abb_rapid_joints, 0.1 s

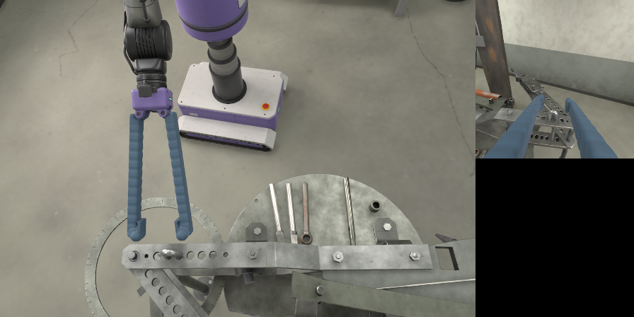R joints 83 41 112 -9 -35 4, 192 -990 1128, 20 -85 -48, -97 -23 1, 77. Torso joints 273. Camera 476 -1116 1894, -18 39 -90, 97 23 -10
MoveAbsJ [82.8,41.3,111.7,-8.9,-34.5,4.2], vmax, fine, tool0;
g_MoveTo 76.7;
Set_torso [272.9];

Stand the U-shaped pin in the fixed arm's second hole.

MoveAbsJ [82.9,38.7,112.5,-9.7,-32.1,5.1], vmax, fine, tool0;
g_MoveTo 79.6;
